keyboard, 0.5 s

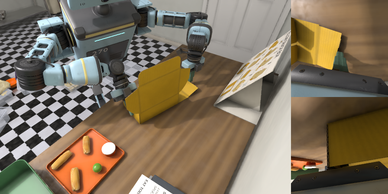R -80 616 555, 35 77 -53, 83 1 55, 6. L 214 607 769, -1 100 1, 82 0 57, 0. Base. Camera 642, -3 69 73, 100 4 0

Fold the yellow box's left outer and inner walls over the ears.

R> x1 L> d8 f21 w6
